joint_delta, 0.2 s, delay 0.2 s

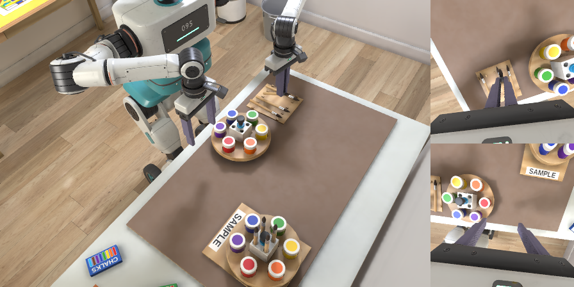R joints 130 44 -115 104 -63 88 -135, 432 -213 953, 1 0 -100, 14 -99 0, 90. L joints 106 37 -97 103 -80 88 -119, 459 145 879, 5 0 -100, -7 -100 0, 9. Torso joints 245. Base. Camera 1004 -636 1790, -47 39 -79, 70 72 -6

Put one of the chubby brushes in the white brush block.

R555649481550477578425500 L542494519616400445572491 T501 B500500500
